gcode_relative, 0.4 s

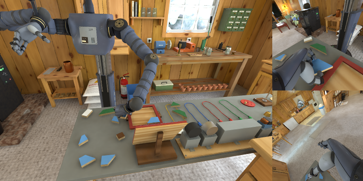R 530 -55 1310, 53 67 -52, 71 -69 -17, 96, tips 15 -12 123, 21 106 124, 4 106 125, -13 107 122, -28 104 102. L 399 302 857, -42 4 -91, 12 99 -1, 28, tips 17 -18 107, 16 -77 108, 6 -45 63, -10 -43 57, -22 -42 51. Base. Camera 1040 457 1428, -85 -10 -51, -13 99 2

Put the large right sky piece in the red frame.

T2 G91 G1 X4.2 Y53.9 Z-0.3 A-0.1 B-0.2 C-36.8 S12.5
